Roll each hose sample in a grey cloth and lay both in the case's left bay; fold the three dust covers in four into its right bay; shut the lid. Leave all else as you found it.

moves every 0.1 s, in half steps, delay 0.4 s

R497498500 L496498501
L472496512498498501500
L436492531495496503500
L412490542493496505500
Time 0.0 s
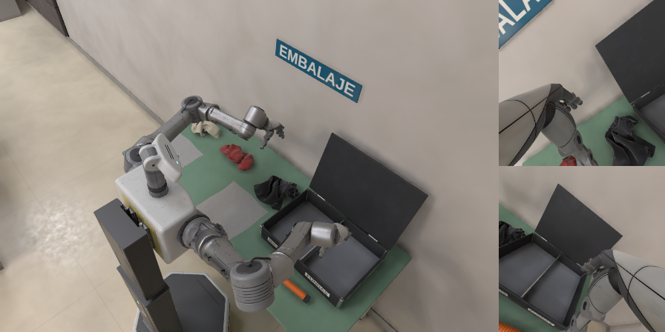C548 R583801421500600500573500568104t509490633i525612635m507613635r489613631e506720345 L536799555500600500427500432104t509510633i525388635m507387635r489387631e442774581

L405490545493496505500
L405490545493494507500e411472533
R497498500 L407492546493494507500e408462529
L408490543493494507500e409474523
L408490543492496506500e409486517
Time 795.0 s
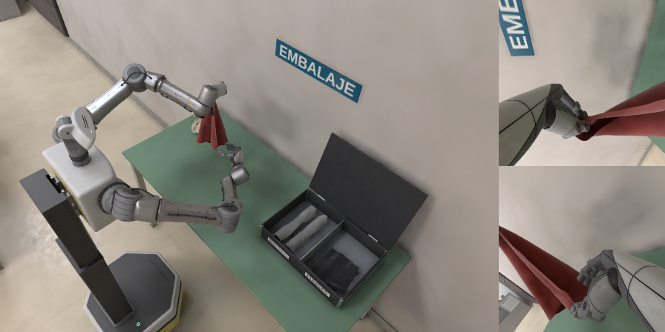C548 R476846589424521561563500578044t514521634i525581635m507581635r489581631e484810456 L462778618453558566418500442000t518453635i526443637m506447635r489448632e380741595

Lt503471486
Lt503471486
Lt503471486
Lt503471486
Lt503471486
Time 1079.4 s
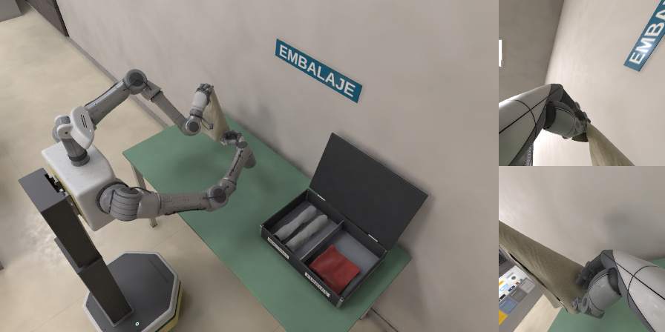C548 R476846611414521547548500588024t515531634i525571635m507570635r489571631e468822487 L459777627526509596487599494000t518454635i524444636m507451635r489449632e372756607

Lt504470486
Lt504470486
Lt504470486
Lt504470486
Lt504470486
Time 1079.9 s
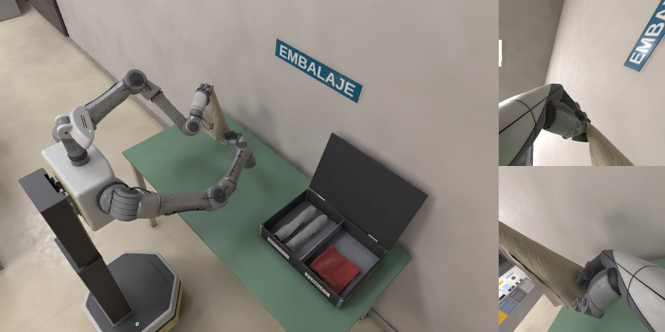C548 R476846611414521547548500588024t515531634i525571635m507570635r489571631e468822487 L459777627526509596487599494000t518454635i524444636m507451635r489449632e372756607

Lt504470486
Lt504470486
Lt504470486
Lt504470486
Lt504470486
Lt504470486
Lt504470486
Lt504470486
Lt504470486
Lt504470486
Lt504470486
Lt504470486
Lt504470486
Lt504470486
Lt504470486
Lt504470486
Lt504470486
Lt504470486
Lt504470486
Lt504470486
Lt504470486
R498498497502504499500t500497500i500503500m500503500r500503500 Lt504470486
R496504488503516500500t499494500i500506500m500507500r500506500 Lt504470486
R497508478504528502500t499493500i500507500m500508500r500507500 Lt504470486
R496510473504532502500r500505500e518514431 Lt504470486
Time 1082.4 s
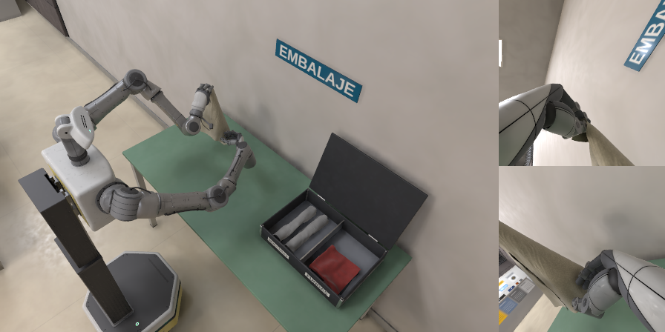C548 R476846611414521547548500588024t515531634i525571635m507570635r489571631e468822487 L459777627526509596487599494000t518454635i524444636m507451635r489449632e372756607

R496510473504532502500e522496445 Lt504470486
R493510476505532504500 Lt504470486
R492510479505532504500 Lt504470486
R492510479505532504500 Lt504470486
R495510476505534504500 Lt504470486
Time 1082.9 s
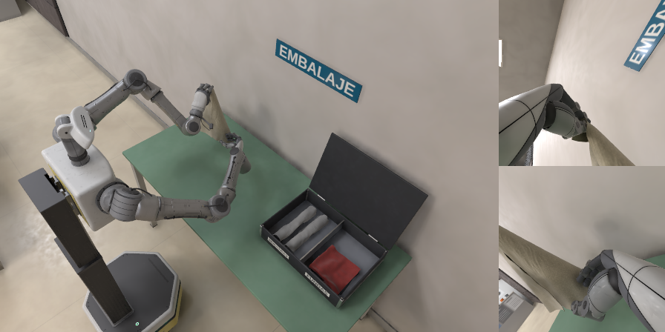C548 R477848608426519564565499576038t514524634i525578635m507578635r488579631e473824471 L459777627526509596487599494000t518454635i524444636m507451635r489449632e372756607

R495512476502534503500 Lt504470486
R495512479502532503500 Lt504470486
R493512480504532502500 Lt504470486
R490512483504532502500t500498500i500502500m500502500r500502500 Lt504470486
R483512490506534501500 Lt504470486
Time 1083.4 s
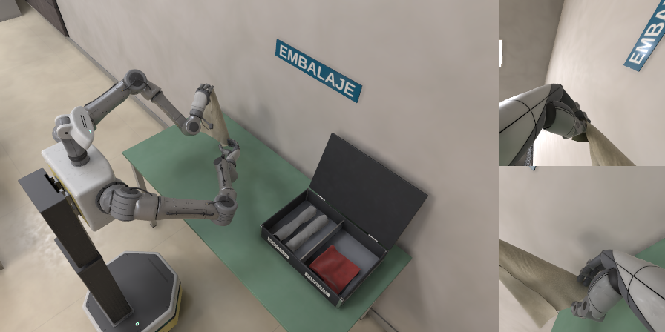C548 R477852602449513585586499552039t514523634i525578635m507579635r488579631e481811466 L459777627526509596487599494000t518454635i524444636m507451635r489449632e372756607

R477512499506534501500 Lt504470486
R475512503504536499500t500499500 Lt504470486
R474514501504536499500e464548540 Lt504470486
R472514502507536500500e460550543 Lt504470486
R473514504507536500500 Lt504470486
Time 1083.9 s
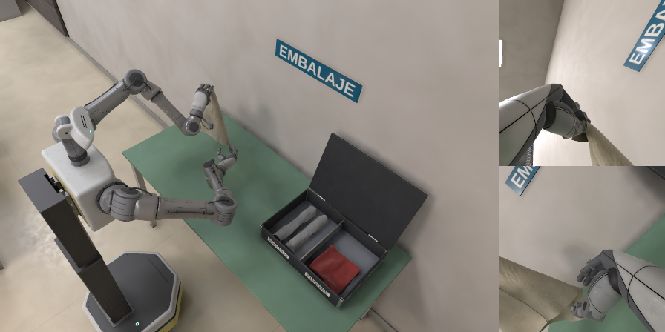C548 R476856598478509597598499522042t514522634i525580635m507580635r488581631e478817468 L459777627526509596487599494000t518454635i524444636m507451635r489449632e372756607

R473512504504536499500 Lt504470486
R475512503504536499500 Lt504470486
R475512503506536498500 Lt504470486
R476514505507538500500 Lt504470486
R475514506507538500500e432536560 Lt504470486
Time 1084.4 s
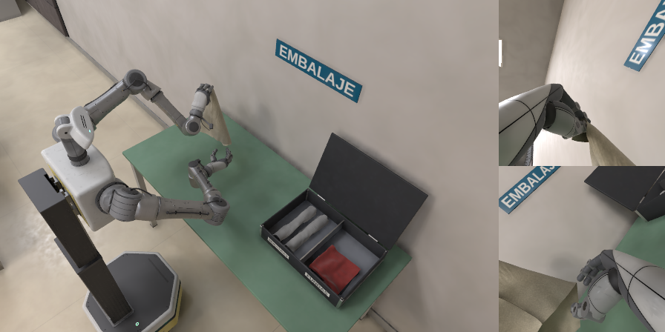C548 R471860598511505599599499489043t514521634i525580635m507581635r488581631e467830478 L459777627526509596487599494000t518454635i524444636m507451635r489449632e372756607

R476512505504532499500 Lt504470486
R485506503503520500500 Lt504470486
Lt504470486
Lt504470486
Lt504470486
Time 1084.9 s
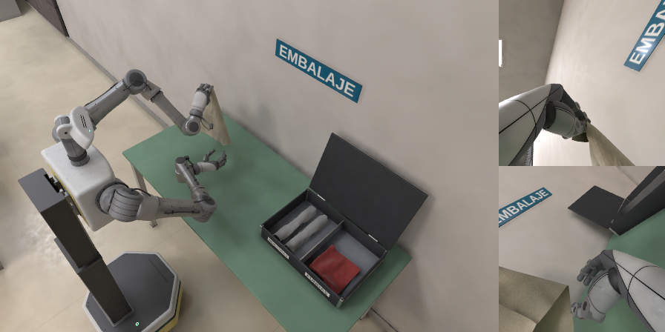C548 R466864598544500590590500456043t514521634i525580635m507581635r488581631e451840491 L459777627526509596487599494000t518454635i524444636m507451635r489449632e372756607

Lt504470486
Lt504470486
Lt504470486
Lt504470486
Lt504470486
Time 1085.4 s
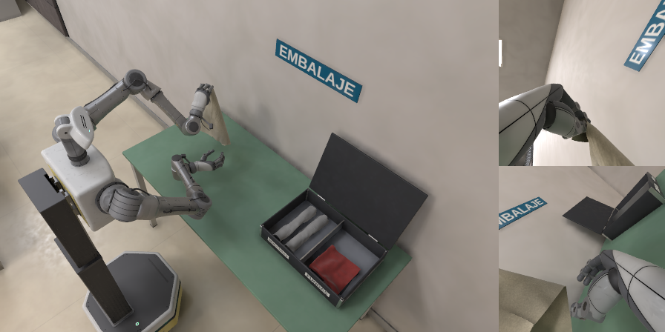C548 R466865598549500587587500451043t514521634i525580635m507581635r488581631e450841492 L459777627526509596487599494000t518454635i524444636m507451635r489449632e372756607

Lt504470486
Lt504470486
Lt504470486
Lt504470486
Lt504470486
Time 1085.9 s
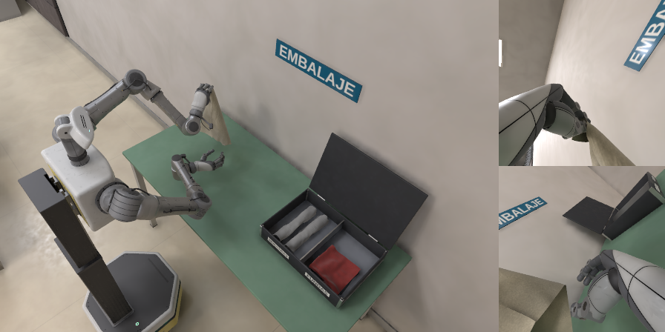C548 R466865598549500587587500451043t514521634i525580635m507581635r488581631e450841492 L459777627526509596487599494000t518454635i524444636m507451635r489449632e372756607

Lt504470486
Lt504470486
Lt504470486
Lt504470486
Lt504470486
Lt504470486
Lt504470486
Lt504470486
R500496497t500498500i500502500m500502500r500502500 Lt504470486
R513492494499488498500t499495500i500505500m500505500r500505500 Lt504470486
R526488492497474500500t499491500i500509500m500508500r500509500 Lt504470486
R534486489496466501500t498489500i500510500m500510500r500511500 Lt504470486
R535486487496466501500t498490500i500510500m500509500r500510500e564458448 Lt504470486
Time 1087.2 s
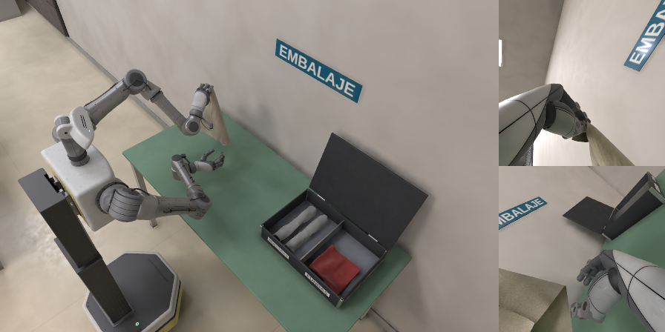C548 R466865598549500587587500451043t514521634i525580635m507581635r488581631e450841492 L459777627526509596487599494000t518454635i524444636m507451635r489449632e372756607

R535486487494466499500i500506500 Lt504470486
R533484491494466499500m500503500 Lt504470486
R534484493494466502500 Lt504470486
R536486492494466502500 Lt504470486
R533484491494464499500 Lt504470486
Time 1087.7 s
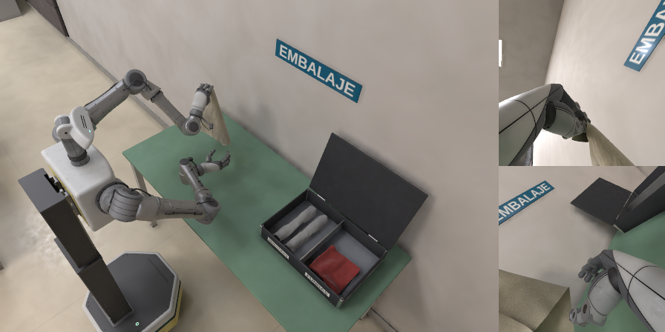C548 R472862597525503597597499475068t512509634i525593635m507593635r488594631e465833479 L459777627526509596487599494000t518454635i524444636m507451635r489449632e372756607

R533484491494464499500 Lt504470486
R534486493496466501500e530450474 Lt504470486
R534484496496466501500 Lt504470486
R528484505494466499500 Lt504470486
R520482515493466497500 Lt504470486
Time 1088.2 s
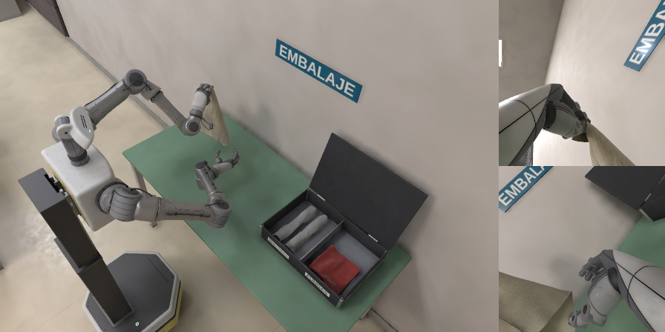C548 R481859596493508599600499507071t511507634i525594635m507594635r488595631e477820467 L459777627526509596487599494000t518454635i524444636m507451635r489449632e372756607

R515482521494466495500 Lt504470486
R512482524495466496500 Lt504470486
R511484522495468496500 Lt504470486
R507480524497470495500 Lt504470486
R512484524495472496500e434618525 Lt504470486
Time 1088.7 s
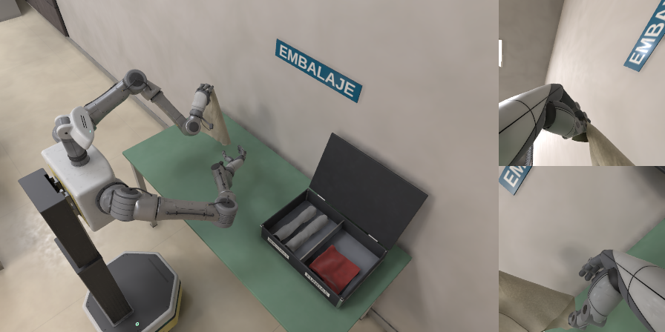C548 R487855597462512592592499539071t511507634i525595635m507594635r488595631e481811464 L459777627526509596487599494000t518454635i524444636m507451635r489449632e372756607

R522492517493474497500e429598552 Lt504470486
R519492516496470498500 Lt504470486
R511488522496466498500 Lt504470486
R496484525498472497500 Lt504470486
R479492522499486498500 Lt504470486
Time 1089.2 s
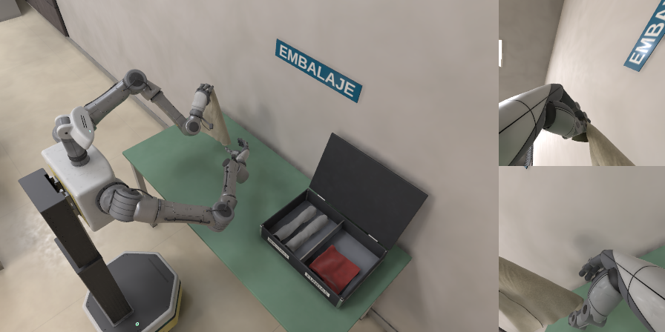C548 R490851603437519575576499565071t511507634i525595635m507594635r488595631e470831469 L459777627526509596487599494000t518454635i524444636m507451635r489449632e372756607

R471500521 Lt504470486
R468500520 Lt504470486
R468500520 Lt504470486
R466504521 Lt504470486
R466504521 Lt504470486
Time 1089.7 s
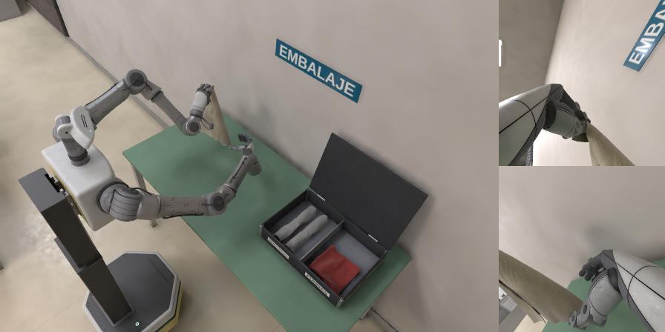C548 R489850609422521559560500580071t511507634i525595635m507594635r488595631e466828485 L460778627526509596487599494000t518454635i524444636m507451635r489449632e372756607

R468504520 Lt504470486
R473502517 Lt504470486
Lt504470486
Lt504470486
Lt504470486
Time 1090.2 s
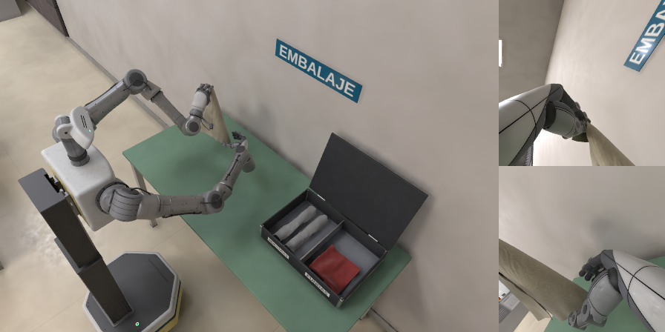C548 R481852615422521559560500580071t511507634i525595635m507594635r488595631e463829488 L459777627526509596487599494000t518454635i524444636m507451635r489449632e372756607

R498496497 Lt504470486
Lt504470486
Lt504470486
Lt504470486
Lt504470486
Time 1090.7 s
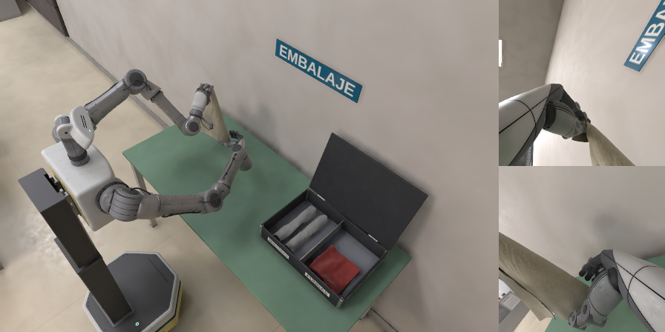C548 R479852617422521559560500580071t511507634i525595635m507594635r488595631e462830489 L459777627526509596487599494000t518454635i524444636m507451635r489449632e372756607

Lt504470486
R495496496t501503500i500497500m500497500r500497500 Lt504470486
R490498497t500506500m500498500 Lt504470486
R487498495t500501500i500499500m500499500r500499500 Lt504470486
R484498494t500503500i500497500m500497500r500498500 Lt504470486
R487498495t500504500m500499500r500496500 Lt504470486
Rt501516499i499491500m500496500 Lt504470486
Rt500501500i500498500m500498500r500499500 Lt504470486
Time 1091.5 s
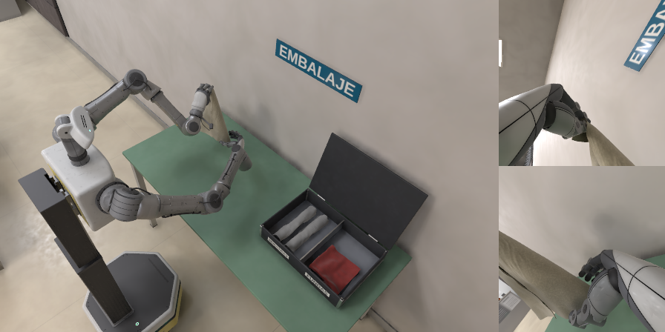C548 R478852616422521559561500580065t512511634i525592635m507592635r488593631e462831488 L459777627526509596487599494000t518454635i524444636m507451635r489449632e372756607

Rt500505500i500496500m500496500r500497500 Lt504470486
Rt500498500i500499500m500499500r500499500 Lt504470486
Rt501503500i500495500m500497500r500496500 Lt504470486
Rt501503500i500495500m500495500r500495500 Lt504470486
R496498498i500495500 Lt504470486
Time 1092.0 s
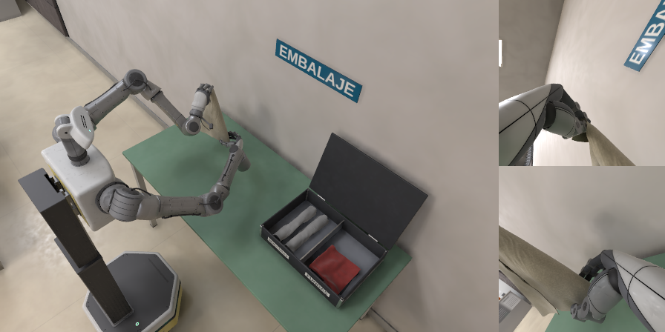C548 R476853616422521559561500580055t513517634i525587635m507589635r488590631e462831487 L459777627526509596487599494000t518454635i524444636m507451635r489449632e372756607

Rt500503500i500495500m500495500r500495500 Lt504470486
Rt500503500i500495500m500495500r500495500 Lt504470486
Ri500495500m500495500r500495500 Lt504470486
Rt500503500i500495500m500495500r500495500 Lt504470486
Rt501503500i500495500m500495500r500495500 Lt504470486
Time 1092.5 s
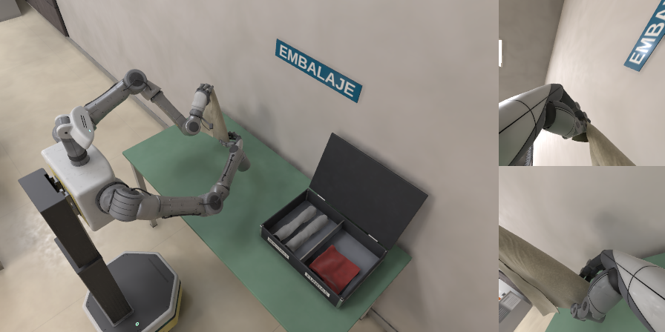C548 R476853616422521559560500580044t514521634i525580635m507583635r489583631e462831487 L459777627526509596487599494000t518454635i524444636m507451635r489449632e372756607

Rt501503500i500495500m500495500r500495500 Lt504470486
Rt501504500i500495500m500495500r500495500 Lt504470486
Ri500495500m500495500r500495500 Lt504470486
Rt501504500i500495500m500495500r500495500 Lt504470486
Rt501504500i500495500m500495500r500495500 Lt504470486
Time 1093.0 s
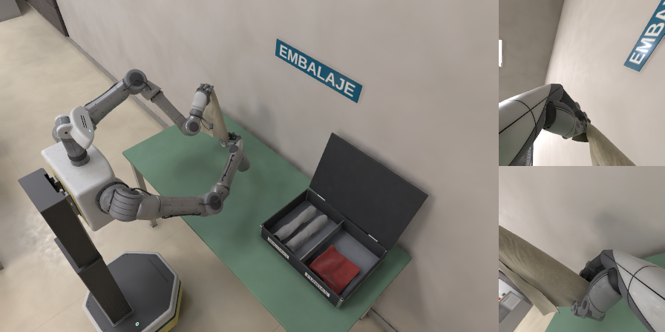C548 R476853616422521559561500580032t514525634i525572635m507575635r489575631e462831487 L459777627526509596487599494000t518454635i524444636m507451635r489449632e372756607

Ri500495500m500495500r500495500 Lt504470486
Rt501504500i500495500m500495500r500495500 Lt504470486
Rt501504500i500495500m500495500r500495500 Lt504470486
Ri500494500m500495500r500495500 Lt504470486
Rt501504500i500494500m500495500r500495500 Lt504470486
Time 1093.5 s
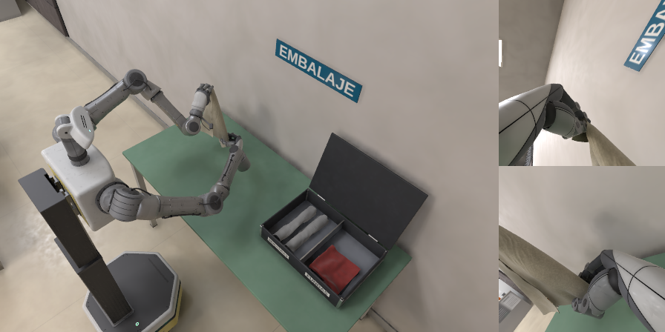C548 R476853616422521559560500580019t515531634i525564636m507567635r489568631e462831487 L459777627526509596487599494000t518454635i524444636m507451635r489449632e372756607

Rt501504500i500494500m500495500r500495500 Lt504470486
Ri500494499m500495500r500495500 Lt504470486
Rt501504501i500494499m500495500r500495500 Lt504470486
Rt501504501m500495500r500494500 Lt504470486
Rt501505500m500495500r500494500 Lt504470486
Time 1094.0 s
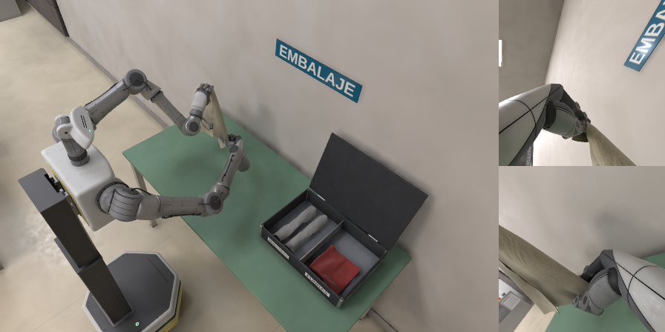C548 R476853616422521559561500580006t516536634i525557636m507560635r489560632e462831487 L459777627526509596487599494000t518454635i524444636m507451635r489449632e372756607

Rt501508500m500495500 Lt504470486
Rt501509499 Lt504470486
Rt502514496i498493498m500497498 Lt504470486
Rt503526490i496488495m499492496 Lt504470486
Rt504534485i494483492m499489494 Lt504470486
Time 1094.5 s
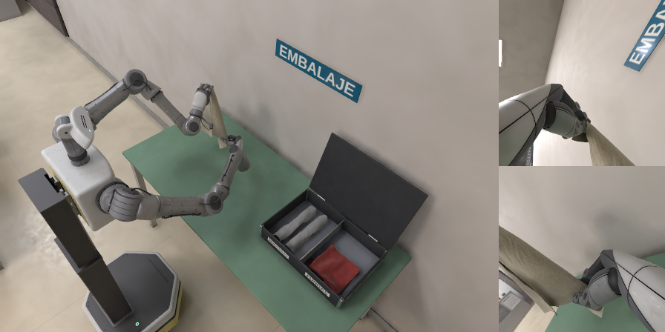C548 R476853616422521559561500580000t516538636i525552635m507553636r489552632e462831487 L459777627526509596487599494000t518454635i524444636m507451635r489449632e372756607

Rt504533485 Lt504470486
Rt504533485i495483492 Lt504470486
Rt504533486i493485493 Lt504470486
Rt504533486 Lt504470486
Rt504532485i494484492 Lt504470486
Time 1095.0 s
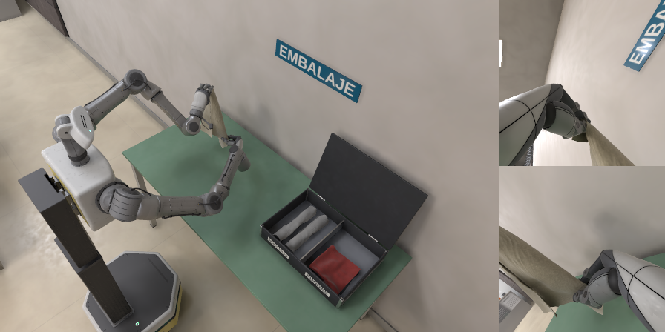C548 R476853616422521559561500580000t517541635i527552635m509553636r489551632e462831487 L459777627526509596487599494000t518454635i524444636m507451635r489449632e372756607

Rt504532485 Lt504470486
Rt504532485 Lt504470486
Rt504532485 Lt504470486
Rt504532485 Lt504470486
Rt504532485 Lt504470486
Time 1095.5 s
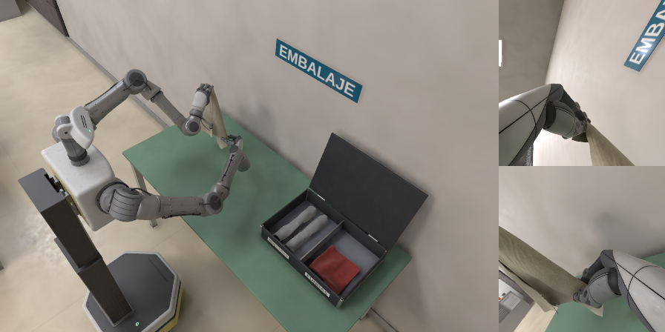C548 R476853616422521559560500580000t517542635i526552635m509553636r489551632e462831487 L459777627526509596487599494000t518454635i524444636m507451635r489449632e372756607

Rt504532485 Lt504470486
Rt504532485 Lt504470486
R498496497t504532485 Lt504470486
Rt504532485 Lt504470486
R498496497t504532485 Lt504470486
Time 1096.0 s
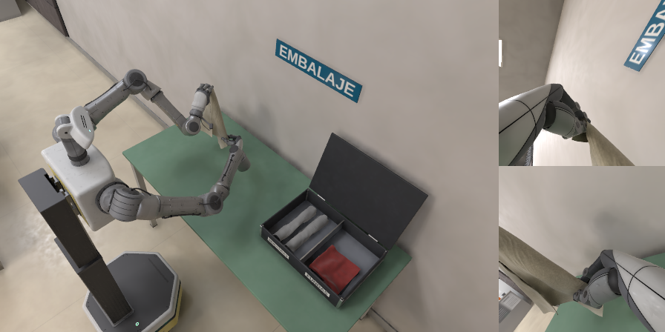C548 R476853616422521559561500580000t517542635i526552635m509553636r489551632e462831487 L459777627526509596487599494000t518454635i524444636m507451635r489449632e372756607

Rt504532485 Lt504470486
Rt504532485 Lt504470486
Rt504532485 Lt504470486
Rt504532485 Lt504470486
Rt504532485 Lt504470486
Rt504532485 Lt504470486
Rt504532485 Lt504470486
R501494492498500497500t504532485 L497498500494500509500t504470486
R506490484495502493500t504532485 L497500500488500518500t504470486
R508486477495502493500t504532485e524484478 L494498499485502523500t504470486
R507488475495502493500t504532485e524482478 L494498499484502526500t504470486
R508486477494502492500t504532486e519484482 L496498498484502526500t504470486
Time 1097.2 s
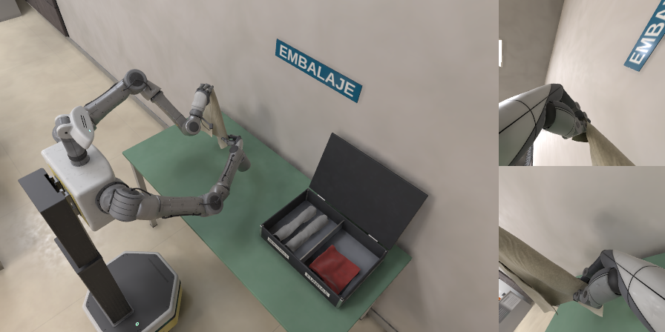C548 R476853616422521559560500580000t517542635i526552635m509553636r489551632e463831486 L459777627526510596486599494000t518454635i524444636m507451635r489449632e371755607

R509488479494502492500t504532486e516486484 L497500500484502526500t504470486
R509490479494502492500t504532485 L497500500484502526500t504470486
R507490478494502492500t504532485 L496500501484500526500t504470486e486474500
R508486480495502493500t504532485 L496500501484500526500t504470486
R508486477495502493500t504532486 L496498501484502526500t504470486
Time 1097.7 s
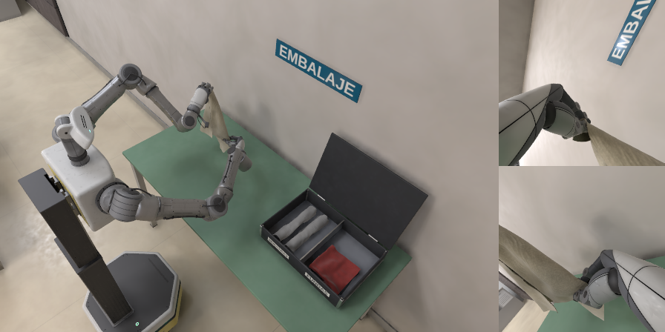C548 R479850610425530559562500578000t517542635i526553635m509553636r489551632e469827478 L459779627522529593464591480000t518454635i524444636m507450635r489449632e365747609

R507488478494502492500t504532486 L497500500484502526500t504470486e488476496
R508488480494502492500t504532486 L497500500484502526500t504470486
R510486476491502491500t504532485 L496502501482502523500t504470486
R510482473489502488500t504532485 L494506502478500518500t504470486
R510480473487502485500t504532485 L494510502477500516500t504470486
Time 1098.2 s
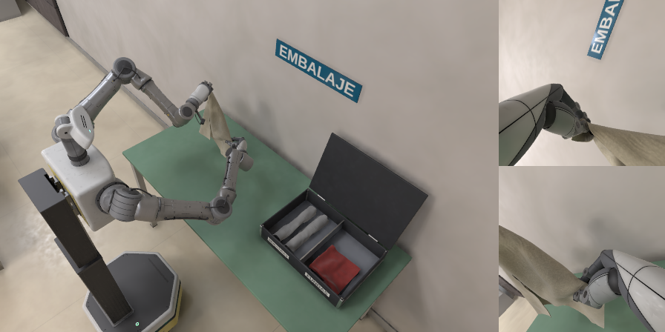C548 R483848605429538559564500577000t517542635i526553635m509553636r489551632e475822470 L458780627513547587443575468000t518454635i524444636m507449635r489449632e361740609

R513480474487502485500t504532486e518460485 L495510503476500515500t504470486
R513480474487502485500t504532486 L495512503476500515500t504470486
R510480473487502485500t504532486 L495512503476500515500t504470486
R512480472487502485500t504532485 L495512503477498516500t504470486e502496496
R513480474487502485500t504532485 L495512503477498516500t504470486e501492494
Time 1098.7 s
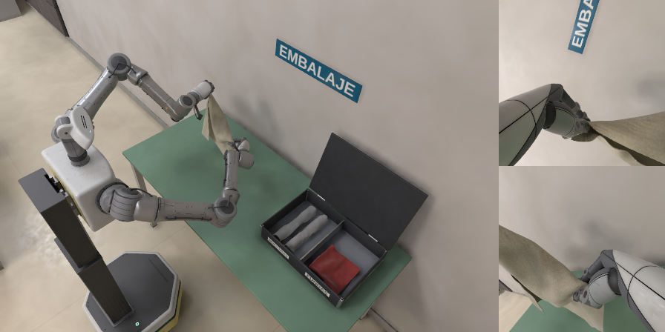C548 R487845598435551556565500576000t517542635i526553635m509553636r489551632e481813464 L458783628503565576430556456000t518453635i524444636m507449636r489449632e357736610

R513482474488500486500t504532486 L494510502476500515500t504470486
R510480473487500485500t504532486 L494510502478500513500t504470486
R510480473487502485500t504532486 L493512505478500513500t504470486
R512480475487502485500t504532486 L495514503476500515500t504470486
R509472479483502483500t504532486 L493516505479498508500t504471486
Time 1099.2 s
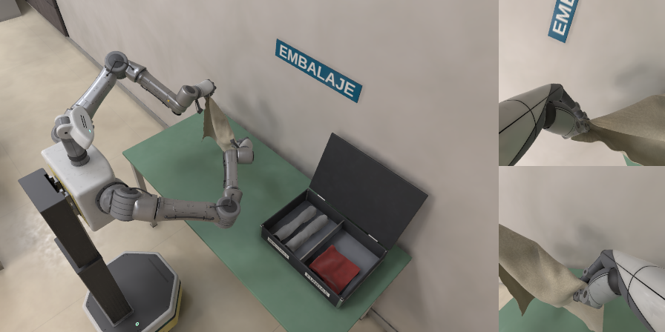C548 R492841590444566550567500574000t517542635i526553635m509553636r489551632e484805458 L457788628492580560424533445000t518453635i524444636m507448636r489449632e356734609

R507460485481502479500t504532486 L492522506479498498500t503471486
R504454488478502479500t504532486 L487524506480498492500t503471486
R504452488478502479500t504532486 L486524508480498489500t503471486
R504452488479502478500t504532486 L487524506480498489500t503471486
R504454488478504479500t504532486 L489524505479496491500t503471486e486518515
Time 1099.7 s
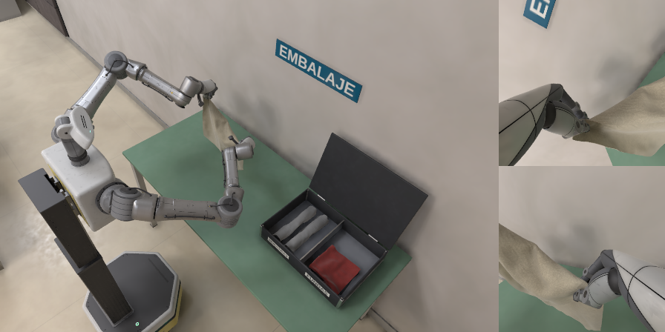C548 R496836583457580541569500573000t517542635i526553635m509553636r489551632e486797456 L456793628483589541422513439000t518453635i525444636m507448636r489449632e355736611

R506454488478504479500t504532486 L491526504479496491500t503471486
R505454487478502479500t504532486e500448527 L489526505480498489500t503471486
R504454488477502477500t504532486e499446530 L489526505481498491500t503471486
R504456488477502477500t504532486 L487526506480496492500t503471486
R505456489478502479500t504532486 L489526505479496491500t503471486
